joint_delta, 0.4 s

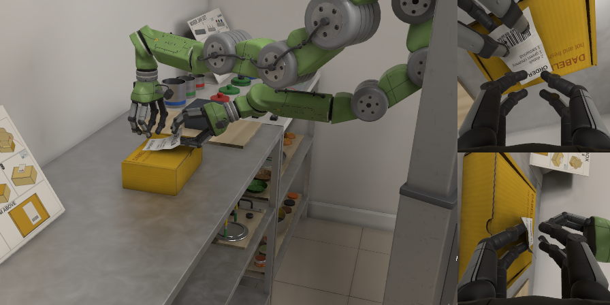R joints -20 -18 55 53 59 -40 -40, 602 101 126, 63 68 -37, 31 22 93, 20, tips 18 -20 146, 18 16 146, -18 16 147, -18 -17 146. L joints -6 48 28 15 36 -111 -48, 681 137 128, 0 0 -100, -1 100 0, 20, tips 19 18 147, 18 -18 147, -18 -18 147, -18 18 147. Torso joints 764. Base. Camera -418 1240 720, 55 -74 -39, -80 -60 3

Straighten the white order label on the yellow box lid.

R476487518489425562555499i500500500m500499499r500501499 L500501499500500500500501t500501500i500500500m500500500r500501500 B500500500
